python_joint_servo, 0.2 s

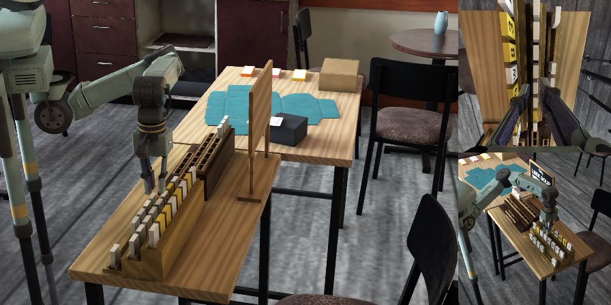R joints 6 113 81 96 66 96 9, 490 -421 151, 0 0 -100, -91 41 0, 19. Torso joints 584. Base. Camera 438 -1716 852, 16 89 -43, 98 -18 0
arm.servo_j([0.102, 1.974, 1.422, 1.676, 1.153, 1.669, 0.160])
arm.gripper.move(0.019)
torso.move(0.584)
base.move(0.000, 0.000, 0.000)

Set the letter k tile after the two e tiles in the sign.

arm.servo_j([0.158, 1.957, 1.457, 1.661, 1.178, 1.639, 0.133])
